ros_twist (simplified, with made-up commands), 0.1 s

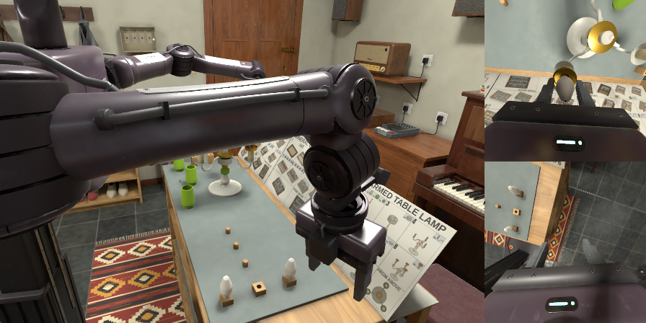R 530 -361 370, 18 11 -98, 53 -85 0, 68. L 572 491 283, -2 2 -100, -20 98 3, 43. Base. Camera 325 -672 714, 16 90 -41, 99 -17 1

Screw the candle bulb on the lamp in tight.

right_twist: {linear: {x: 0.000, y: 0.000, z: 0.000}, angular: {x: 0.00, y: 0.00, z: 0.00}}
right_gripper: {position: 0.068}
left_twist: {linear: {x: 0.000, y: 0.000, z: 0.000}, angular: {x: 0.03, y: -0.07, z: 2.00}}
left_gripper: {position: 0.043}
cmd_vel: {linear: {x: 0.000, y: 0.000}, angular: {z: 0.00}}
